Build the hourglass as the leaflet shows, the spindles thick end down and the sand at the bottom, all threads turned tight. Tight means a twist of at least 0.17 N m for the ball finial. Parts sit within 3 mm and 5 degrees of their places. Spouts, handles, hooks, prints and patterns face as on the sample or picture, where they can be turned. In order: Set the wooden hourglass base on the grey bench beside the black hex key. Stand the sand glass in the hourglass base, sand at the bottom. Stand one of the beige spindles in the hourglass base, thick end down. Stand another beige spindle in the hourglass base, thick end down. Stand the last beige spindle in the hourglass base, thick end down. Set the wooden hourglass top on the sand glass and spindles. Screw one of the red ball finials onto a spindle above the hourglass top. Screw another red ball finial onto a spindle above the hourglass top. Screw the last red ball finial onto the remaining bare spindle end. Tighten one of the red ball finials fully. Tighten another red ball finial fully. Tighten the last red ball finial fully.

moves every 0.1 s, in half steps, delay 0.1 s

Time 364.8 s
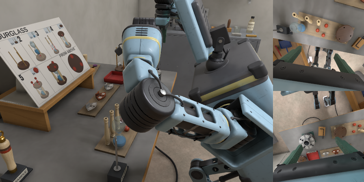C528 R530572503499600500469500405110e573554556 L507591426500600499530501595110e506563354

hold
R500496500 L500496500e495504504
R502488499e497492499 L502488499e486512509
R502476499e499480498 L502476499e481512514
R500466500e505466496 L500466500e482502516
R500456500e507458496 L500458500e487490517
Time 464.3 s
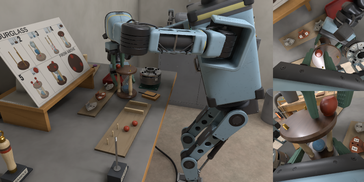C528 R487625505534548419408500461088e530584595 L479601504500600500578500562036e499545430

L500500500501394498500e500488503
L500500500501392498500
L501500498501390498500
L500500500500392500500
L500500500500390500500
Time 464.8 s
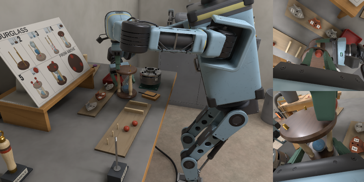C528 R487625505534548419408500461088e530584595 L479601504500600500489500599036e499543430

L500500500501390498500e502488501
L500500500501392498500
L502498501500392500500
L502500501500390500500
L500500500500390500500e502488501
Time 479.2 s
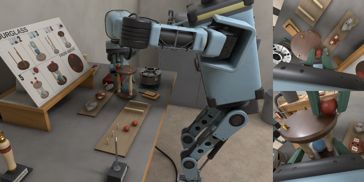C528 R487625505534548419408500461088e530584595 L479601504500600500400500494023e500540430

L500500500500608500500e499504502
L500500500499606502500
L500500500499586502500
L501500498500560500500
L501500498500532500500
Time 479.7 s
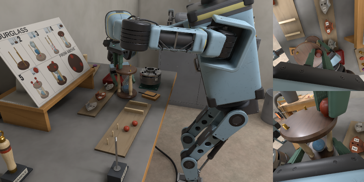C528 R487625505534548419408500461088e530584595 L479601504499600500433500574024e499542430

hold
hold
hold
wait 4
L500500500498500499511
hold
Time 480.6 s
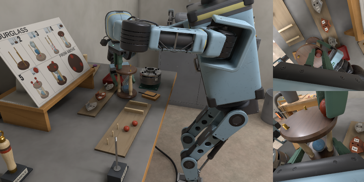C528 R487625505534548419408500461088e530584595 L479601504499600500444500583023e499543430

L500500500
hold
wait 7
L500496500
L500478500
L501458498
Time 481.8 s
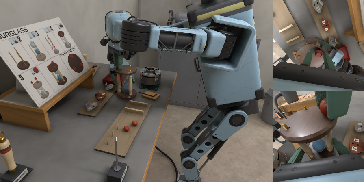C528 R487625505534548419408500461088e530584595 L479600504500600499444500583034e499543430

L505458486
L511472468
L519496444501498498500
L524516423e527506426
L527530413500498500500e536514414
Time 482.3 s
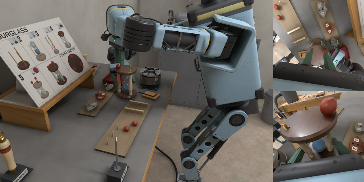C528 R487625505534548419408500461088e530584595 L482594495500600500443500582034e502540423

L528534411e541520414
L528538411e546524417
L528538411498498499500e552522419
L529538410
L529540410500498500500
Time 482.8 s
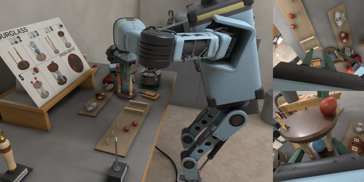C528 R487625505534548419408500461088e529584595 L489603470500600500442500582034e514545400

L528538409500498500500
L528538409
L528540411498498499500
L527544416
L523550428499498502500
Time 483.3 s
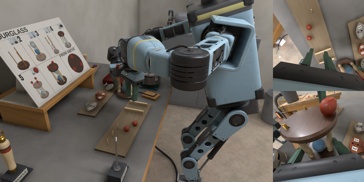C528 R487625505534548419408500461088e529584595 L497614446500600500441500581034e534552381

L518556441
L510548466500498500500
L504536488
L498518499
L500506500
